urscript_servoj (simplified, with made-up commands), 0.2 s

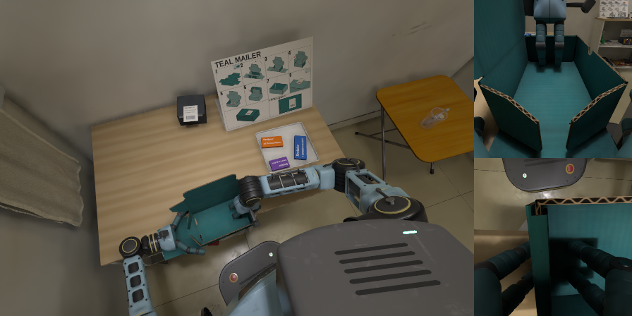R joints 35 29 -72 114 43 -92 -8, 325 -40 816, 1 8 -100, 13 99 8, 30, tips 19 -22 131, 19 24 131, -19 23 131, -19 -22 131. L joints -3 27 -8 81 104 -92 -15, 344 141 832, -14 -97 -21, -99 15 0, 112, tips 19 83 120, 19 -83 121, -19 -83 121, -19 83 120. Torso joints 736. Base. Camera 152 75 1701, 38 -20 -90, -48 -87 -1
right: servoj([0.6093, 0.5058, -1.2519, 1.9957, 0.7492, -1.6113, -0.1395])
right: rq_move(187)
right: set_thumb([0.019, -0.022, 0.131])
right: set_index([0.019, 0.024, 0.131])
right: set_middle([-0.019, 0.023, 0.131])
right: set_ring([-0.019, -0.022, 0.131])
left: servoj([-0.0452, 0.4719, -0.1433, 1.4137, 1.8200, -1.6036, -0.2652])
left: rq_move(0)
left: set_thumb([0.019, 0.083, 0.120])
left: set_index([0.019, -0.083, 0.121])
left: set_middle([-0.019, -0.083, 0.121])
left: set_ring([-0.019, 0.083, 0.120])
set_torso([0.736])
set_base([0.000, 0.000, 0.0000])

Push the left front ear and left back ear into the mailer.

right: servoj([0.5980, 0.5129, -1.2551, 1.9881, 0.7404, -1.5826, -0.1457])
right: rq_move(182)
right: set_thumb([0.019, -0.024, 0.132])
right: set_index([0.019, 0.023, 0.131])
right: set_ring([-0.019, -0.025, 0.132])
left: servoj([-0.0487, 0.5213, -0.1032, 1.4070, 1.8428, -1.6378, -0.2677])
left: rq_move(1)
left: set_index([0.019, -0.083, 0.120])
left: set_middle([-0.019, -0.083, 0.120])
left: set_ring([-0.019, 0.084, 0.120])
